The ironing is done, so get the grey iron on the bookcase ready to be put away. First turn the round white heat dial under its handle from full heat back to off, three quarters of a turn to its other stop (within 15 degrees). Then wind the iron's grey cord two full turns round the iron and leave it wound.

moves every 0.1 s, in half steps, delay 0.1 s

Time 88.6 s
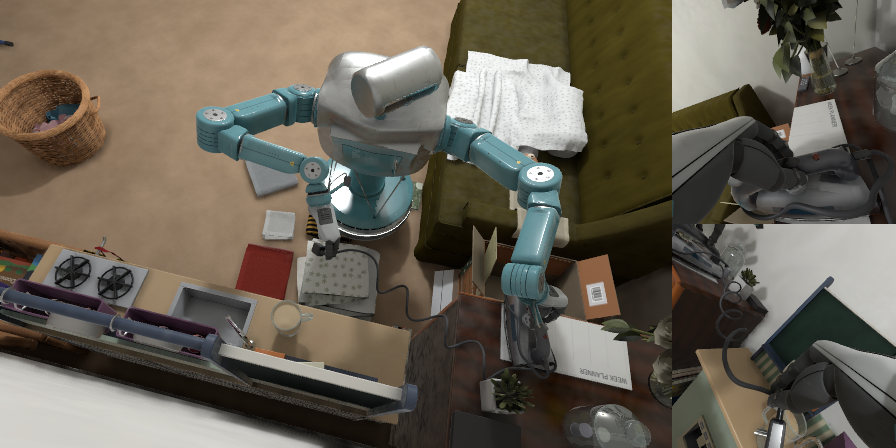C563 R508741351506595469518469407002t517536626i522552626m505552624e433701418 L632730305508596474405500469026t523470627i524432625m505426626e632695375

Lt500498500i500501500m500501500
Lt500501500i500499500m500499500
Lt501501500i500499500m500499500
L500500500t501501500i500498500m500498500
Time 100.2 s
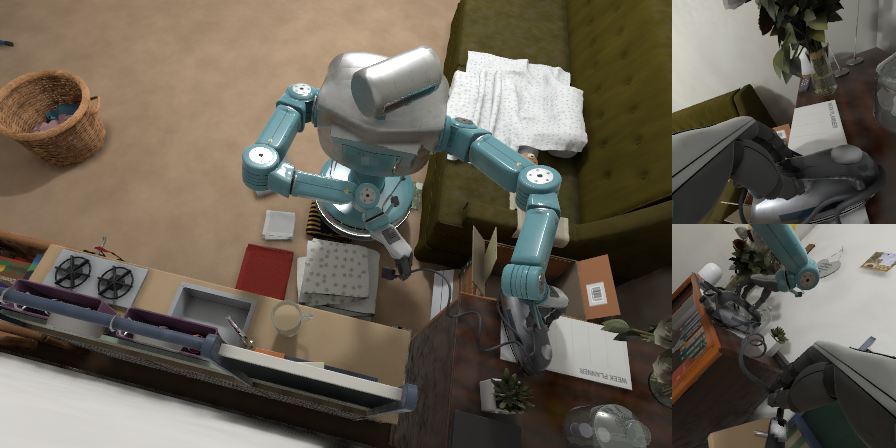C563 R556743338526584452540446426001t517537626i523553627m505552624e462710396 L632730304509596474405500468040t516479626i522428625m503420624e631696374

Lt500516499i499481501m501482501
Lt500515499i499483500m500482500
Lt500513500i500486500
Li500493499
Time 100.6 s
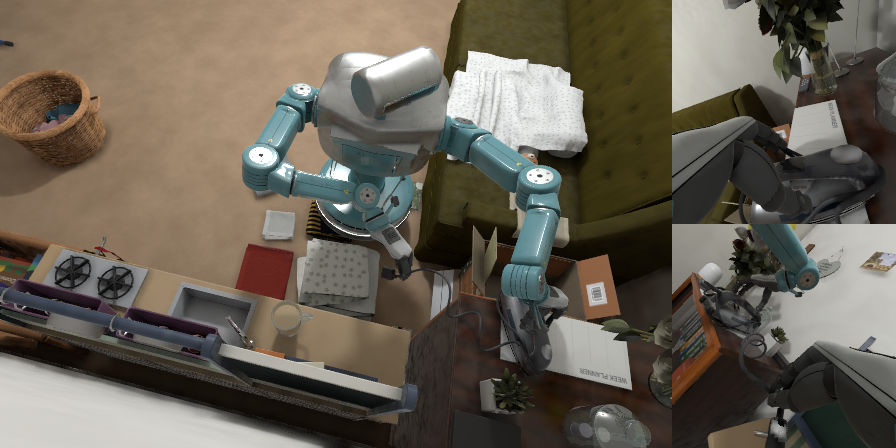C563 R556743338526584452540446426001t517537626i523553627m505552624e462710396 L632730304509596474405500468082t515498625i521404626m504397626e631696374

Li500500499m500498500
Li500504500m500501500
Li500500499m500503500
Li500497498m500504499
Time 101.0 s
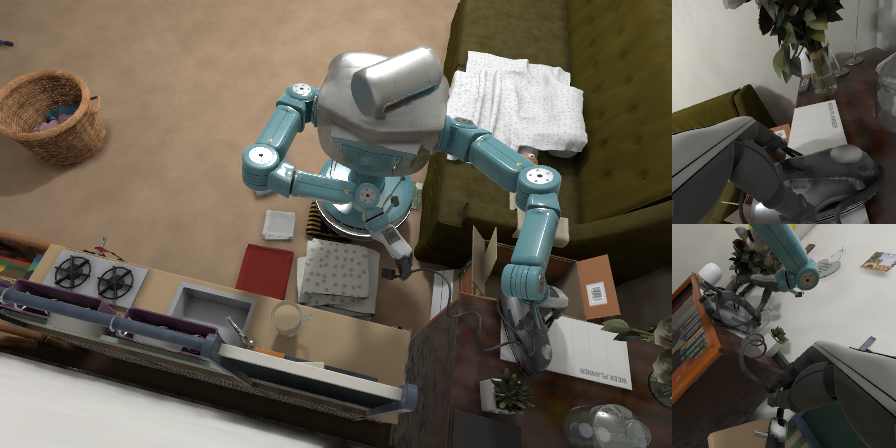C563 R556743338526584452540446426001t517537626i523553627m505552624e462710396 L632730304509596474405500468088t515504625i521406627m504396626e631696374

Li500496498m501506500
Li500496498m501507500
Li500496498
Li500496498m500501500
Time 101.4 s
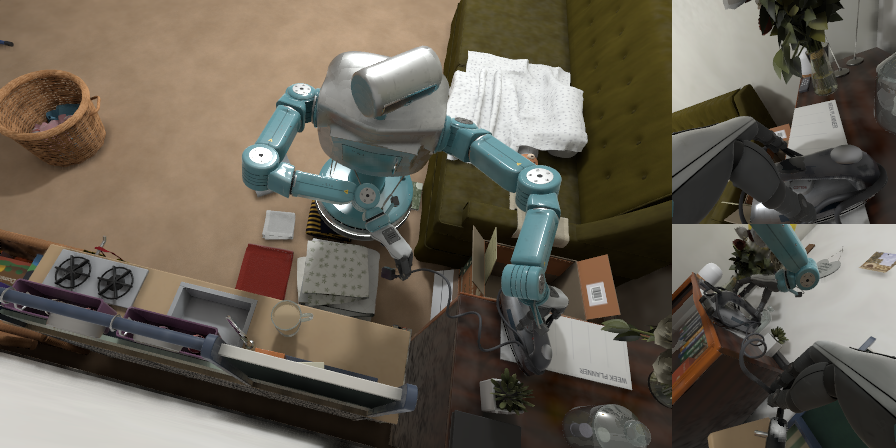C563 R556743338526584452540446426001t517537626i523553627m505552624e462710396 L632730304509596474405500468085t515504625i521406628m505403625e631696374

Li500496498
Li500495498
Li501495498
Li501495498
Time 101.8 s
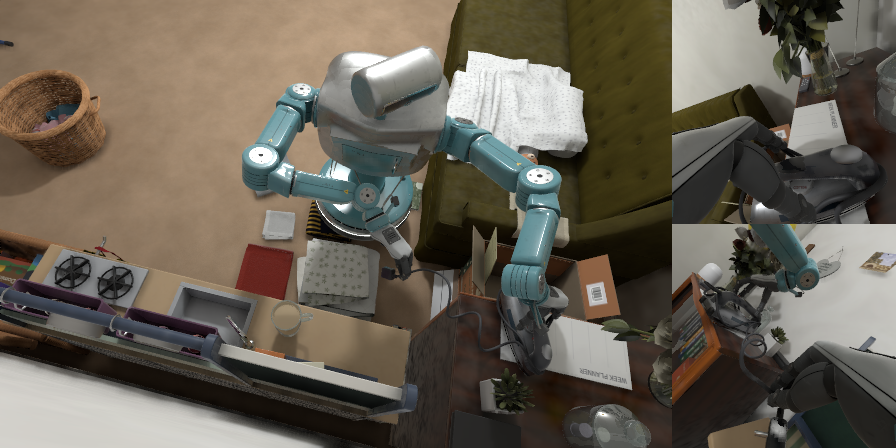C563 R556743338526584452540446426001t517537626i523553627m505552624e462710396 L632730304509596474405500468084t515504625i521406628m505403625e631696374

Li500496498
Li500496498
Li500496498
Li500496498
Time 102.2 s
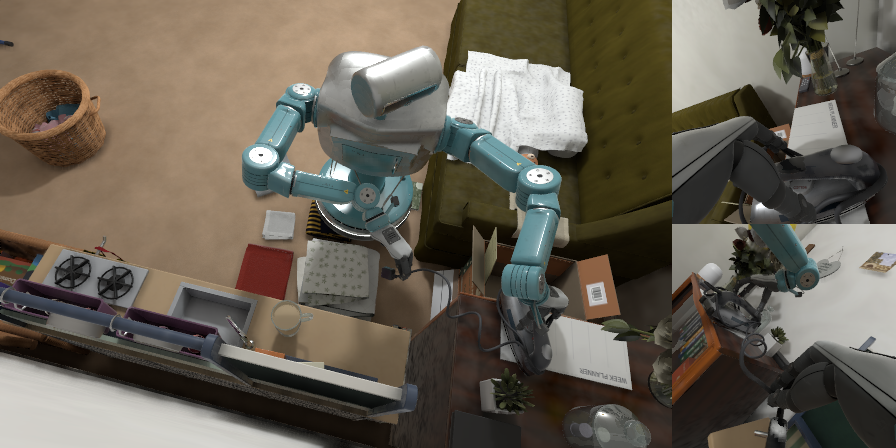C563 R556743338526584452540446426001t517537626i523553627m505552624e462710396 L632730304509596474405500468085t515504625i521406628m505403625e631696374

Li500496498
Li500496498
Li500496498
Li501496498
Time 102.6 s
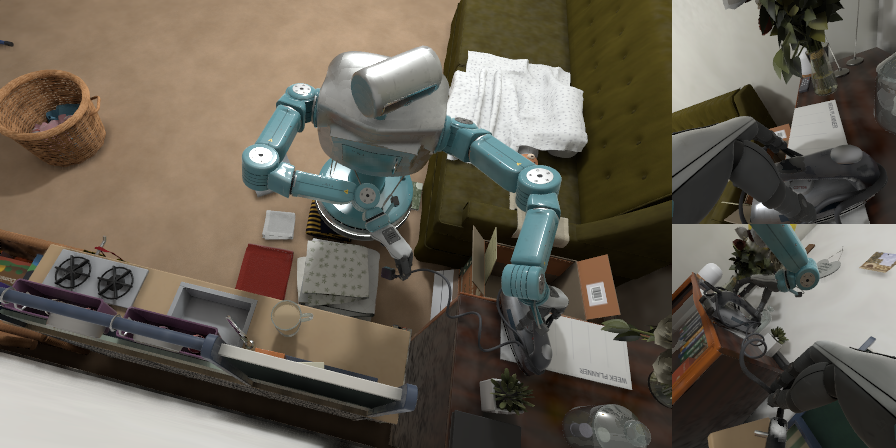C563 R556743338526584452540446426001t517537626i523553627m505552624e462710396 L632730304509596474405500468084t515504625i521407628m505403625e631696374

Li501495498
Li500495498
Li500495498
Li500496498
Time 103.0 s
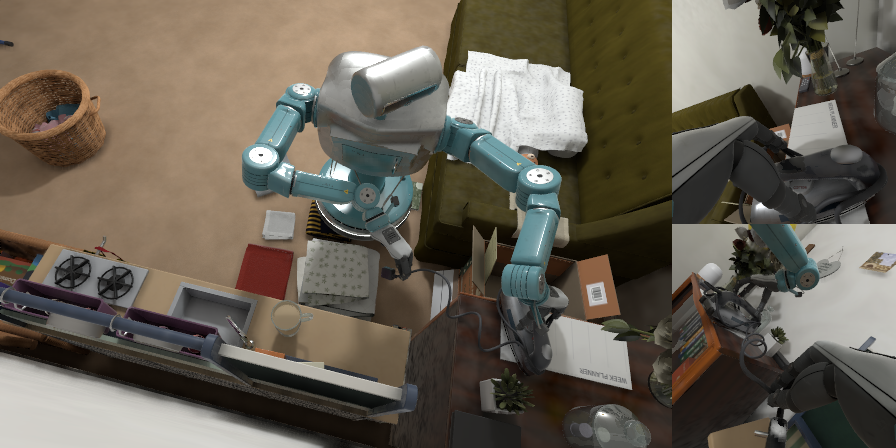C563 R556743338526584452540446426001t517537626i523553627m505552624e462710396 L632730304509596474405500468085t515504625i521406628m505403625e631696374

Li500496498
Li500496498
Li500496498
Li501496498
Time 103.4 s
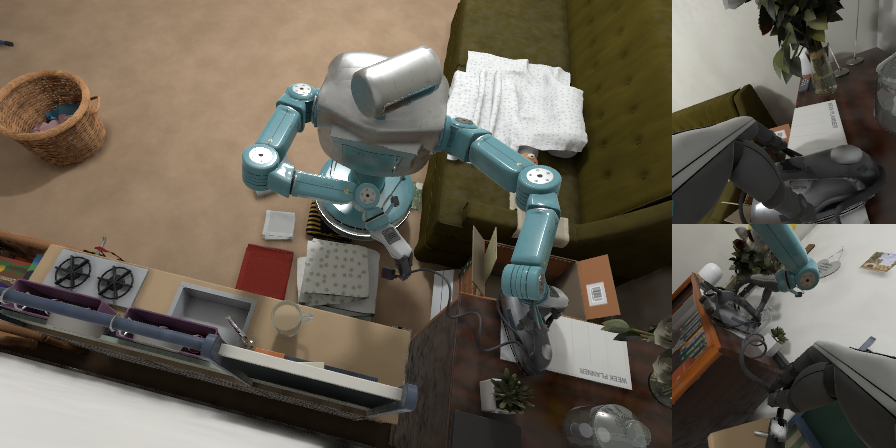C563 R556743338526584452540446426001t517537626i523553626m505552624e462710396 L632730304509596474405500468085t515504625i521406628m505403625e631696374

Li501496498
Li500496498
Li500495498
Li500495498
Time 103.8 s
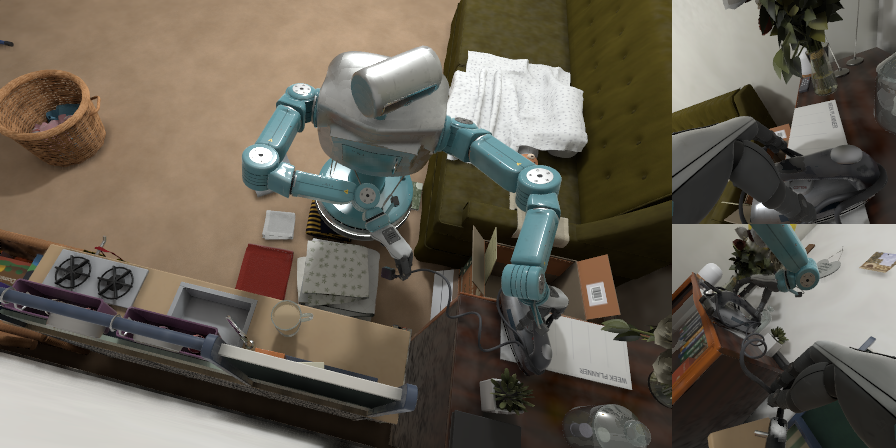C563 R556743338526584452540446426001t517537626i523553626m505552624e462710396 L632730304509596474405500468084t515504625i521407628m505403625e631696374

Li500495498
Li500496498
Li500496498
Li500496498
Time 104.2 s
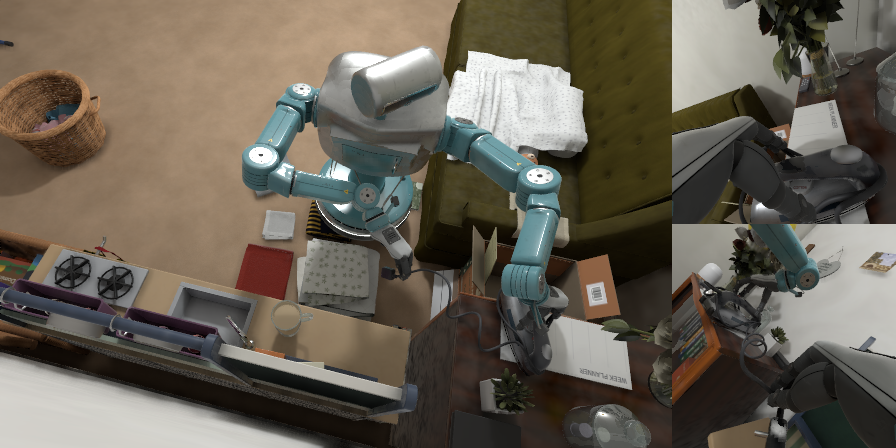C563 R556743338526584452540446426001t517537626i523553626m505552624e462710396 L632730304509596474405500468085t515504625i521406628m505403625e631696374

Li501496498
Li501496498
Li500496498
Li500496498
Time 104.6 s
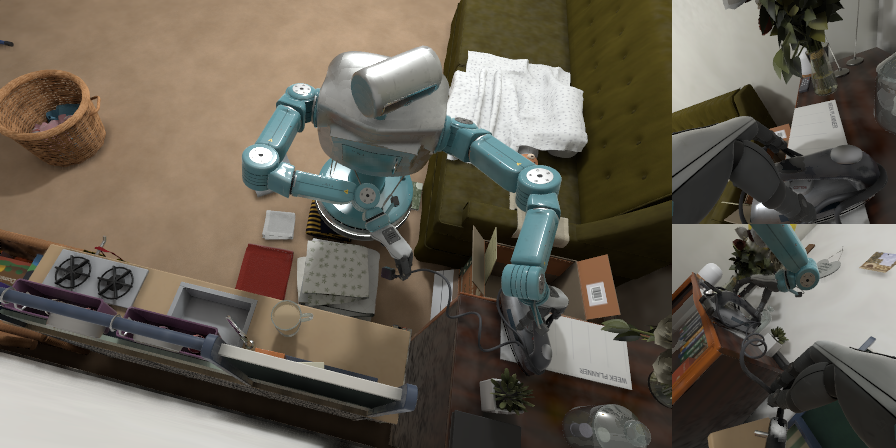C563 R556743338526584452540446426001t517537626i523553626m505552624e462710396 L632730304509596474405500468084t515504625i521406628m505403625e631696374

Li500496498
Li500495498
Li500495498
L500500500500506500500i500495498
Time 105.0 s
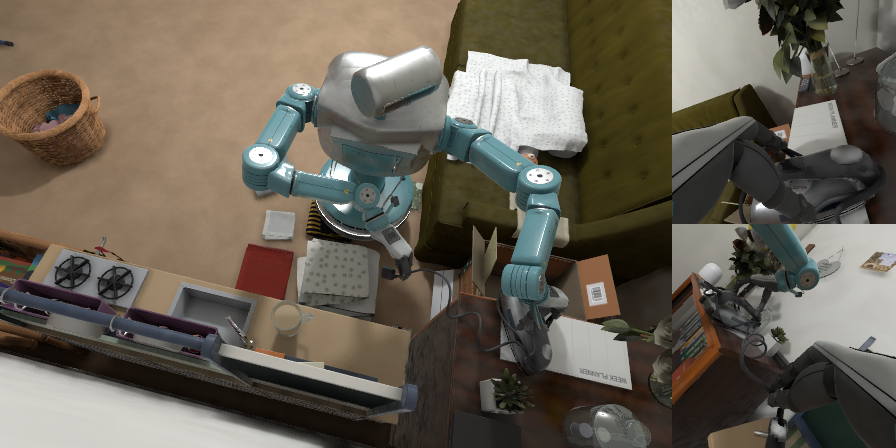C563 R556743338526584452540446426001t517537626i523553626m505552624e462710396 L632730304509596474405500468084t515504625i521406628m505403625e631696374

L502500500500526500500i501496498
L504496500500548502500i501496498
L504482500502558502500i500496498
L502468500502558500500i500496498
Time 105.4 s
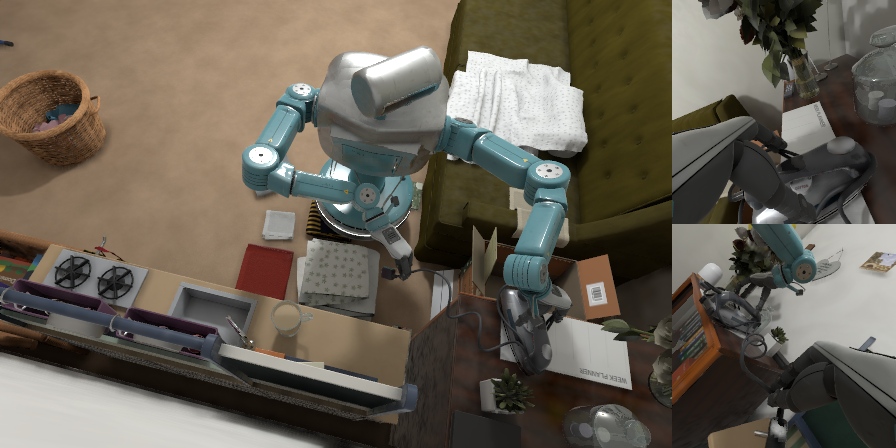C563 R556743338526584452540446426001t517537626i523553626m505552624e462710396 L633729304502596473400500491085t515504625i521406628m504403625e637696378

L502458500504558500500i500496498
L502456498508562498500i500496498
L502466498512578496500i500496498
L500480496514594492500i500495498
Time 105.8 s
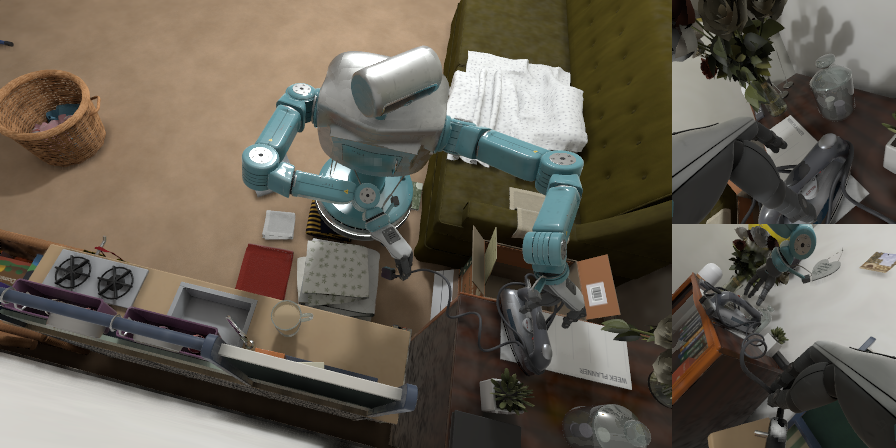C563 R556743338526584452540446426001t517537626i523553626m505552624e462710396 L632721304492597479407500537084t515504625i521407628m504403625e646694385

L502492496516600486500i500495498
L498498496516600480500i501495498e524520512
L498500498512600478500i501496498
L498502500508600476500i500496498
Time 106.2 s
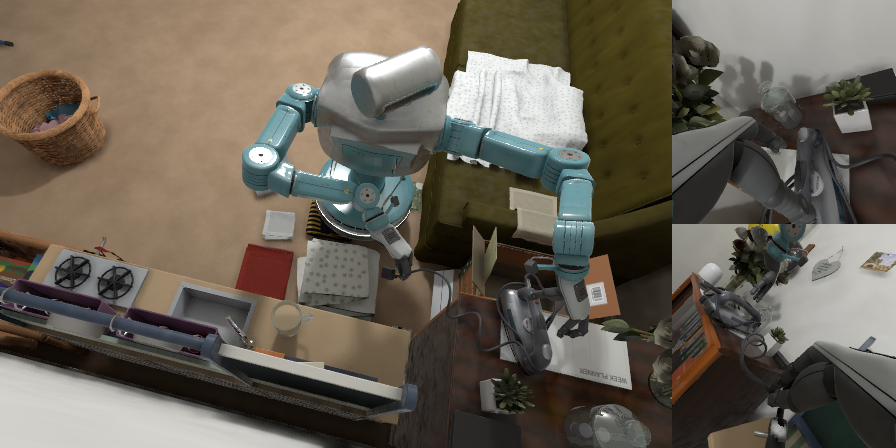C563 R556743338526584452540446426001t517537626i523553626m505552624e462710396 L632719304494600497455500589085t515504625i521406628m504403625e653697389

L496502500502600472500i500496498
L496502500498600472500i500496498
L498502504494600476500i500496498
L500502504492600480500i500496498
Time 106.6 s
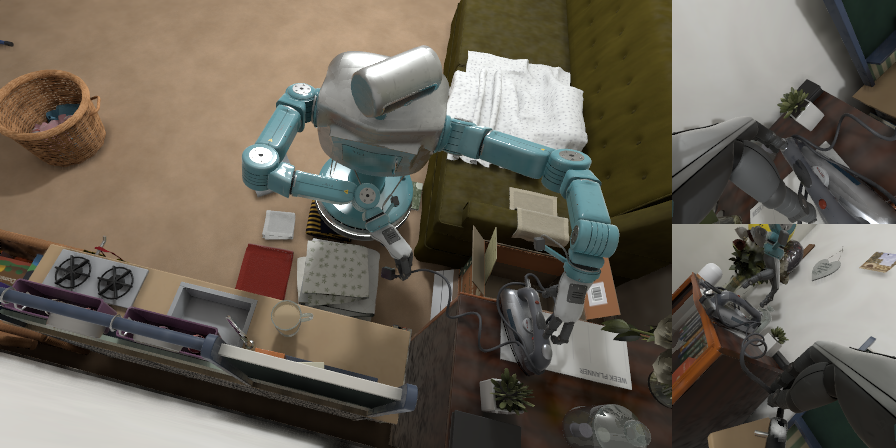C563 R556743338526584452540446426001t517537626i523553626m505552624e462710396 L632720304512599496527500596085t515504625i521406628m504403625e656700391

L500502504490600484500i500496498e498518490
L502504504490602488500i501496498
L504510504492604492500i501495498
L502516502492596496500i500495498
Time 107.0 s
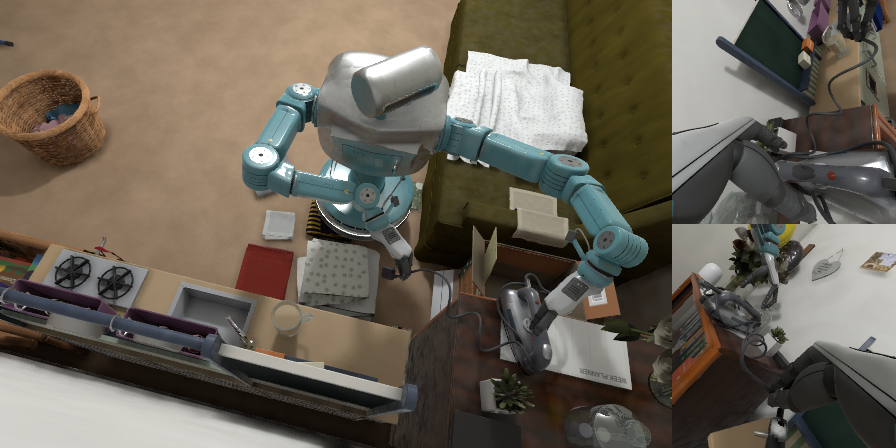C563 R556743338526584452540446426001t517537626i523553626m505552624e462710396 L633720304513597479585500552084t515504625i521407628m504403625e655703389

L500536500496570500500i500495498
L502550500498540500500i500496498
L502544500500516498500i500496498
L502530502500504498500i500496498
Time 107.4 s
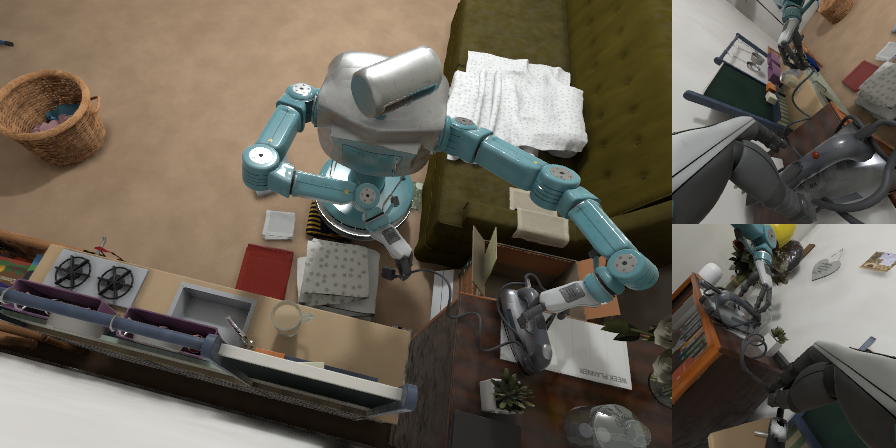C563 R556743338526584452540446426001t517537626i523553626m505552624e462710396 L632728304502596473599500511085t515504625i521406628m504403625e648705382

L500516502i500496498
Li500496498
Li501496498
Li501496498
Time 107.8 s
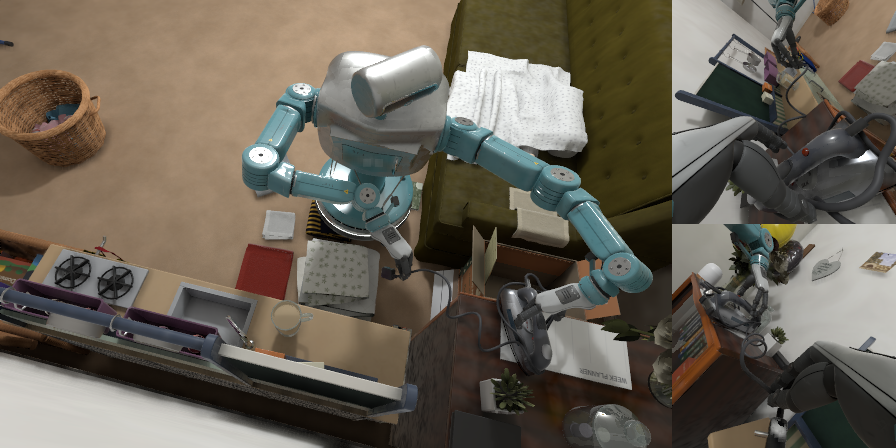C563 R556743338526584452540446426001t517537626i523553626m505552624e462710396 L632731304503596473600500510085t515504625i521406628m504403625e650707382

Li500496498
Li500495498
Li500495498
Lt507492500i501494499m500513500
